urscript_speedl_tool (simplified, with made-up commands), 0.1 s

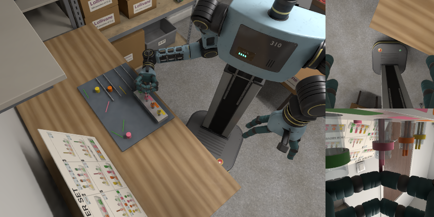R -47 856 620, -6 0 -100, 100 0 -6, 0, tips 19 -4 108, 19 6 109, -19 6 109, -19 -5 109. L 333 594 270, 0 100 0, -88 0 47, 112, tips 19 66 131, 19 -66 131, -19 -66 131, -19 66 131. Base. Camera 965, 3 85 53, 100 -4 0

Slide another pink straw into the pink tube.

right: speedl(in_tool([0.000, 0.000, 0.000, 0.00, 0.00, 0.00]), a=5)
right: rq_move(227)
right: set_thumb([0.000, -0.037, -0.004])
right: set_index([0.000, 0.040, -0.005])
right: set_middle([0.000, 0.031, -0.004])
right: set_ring([0.000, -0.035, -0.002])
left: speedl(in_tool([0.000, 0.000, 0.000, 0.00, 0.00, 0.00]), a=5)
left: rq_move(0)
left: set_thumb([0.000, 0.000, 0.000])
left: set_index([0.000, 0.000, 0.000])
left: set_middle([0.000, 0.000, 0.000])
left: set_ring([0.000, 0.000, 0.000])
set_base([0.000, 0.000, 0.00])
